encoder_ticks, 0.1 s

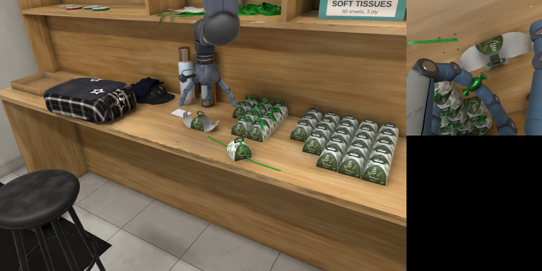R joints -132 -8 94 -1 -86 19, -168 183 104, 0 0 -100, -41 91 0, 12, tips 0 -14 132, 94 0 143, 0 13 131, -95 0 143. Torso joints 572. Base. Camera 418 -697 547, -50 72 -47, 84 55 -5
546,1956,3117,2031,1069,2267,12,0,-14,132,94,0,143,0,13,131,-95,0,143,572,0,0,2048

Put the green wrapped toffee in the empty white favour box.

468,2036,3018,2015,1093,2375,0,0,-12,131,94,0,143,0,9,129,-95,0,142,572,0,0,2048
